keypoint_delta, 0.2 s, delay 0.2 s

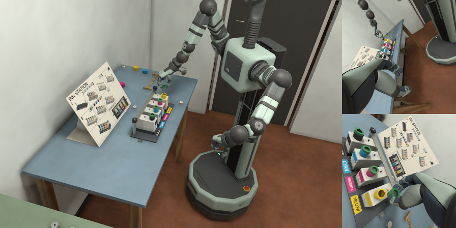R 19 879 1465, 0 100 0, -99 0 -16, 20, tips 13 22 104, 21 55 105, 5 55 105, -8 36 47. L 268 853 905, 0 100 0, 41 0 -91, 39, tips 13 -14 105, 20 -65 105, 5 -65 105, -8 -34 56. Base. Camera 1864, 4 59 80, 100 -7 0

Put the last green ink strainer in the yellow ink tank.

R505511485485499497514499502t501507498i499496499m500497499r500500500 L499500501499500503503500495t500500500i500500500m500500500r500500500 B500500500
